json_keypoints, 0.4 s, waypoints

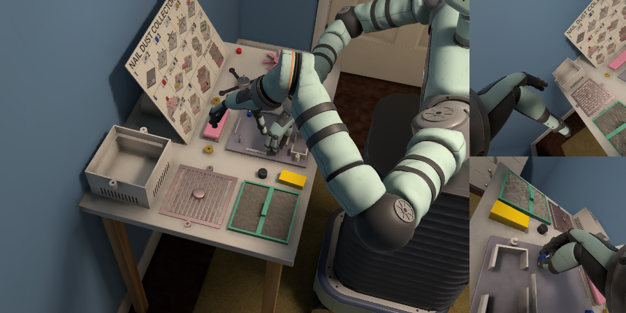R 423 55 26, 1 5 -100, 59 81 5, 7, tips 13 30 104, 20 49 105, 5 51 105. L 468 309 377, 0 0 -100, -100 0 0, 81, tips 13 10 103, 18 -89 104, 3 -90 105. Base. Camera 287 992 1166, 17 -60 -78, -96 -28 1
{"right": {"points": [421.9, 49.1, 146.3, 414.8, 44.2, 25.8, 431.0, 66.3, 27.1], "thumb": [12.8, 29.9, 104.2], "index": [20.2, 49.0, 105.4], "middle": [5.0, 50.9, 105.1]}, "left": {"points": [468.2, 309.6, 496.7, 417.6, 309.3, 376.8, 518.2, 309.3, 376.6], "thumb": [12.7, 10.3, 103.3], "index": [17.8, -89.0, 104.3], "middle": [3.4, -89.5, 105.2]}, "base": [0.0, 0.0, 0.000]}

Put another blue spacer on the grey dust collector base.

{"right": {"points": [422.6, 49.0, 147.4, 414.0, 42.1, 26.9, 432.9, 68.1, 28.3], "thumb": [12.6, 26.7, 104.6], "index": [20.5, 51.8, 105.8], "middle": [5.0, 53.1, 105.3]}, "left": {"points": [468.3, 309.2, 496.8, 417.7, 309.1, 376.9, 518.3, 309.1, 376.7]}, "base": [-0.1, 0.0, 0.000]}
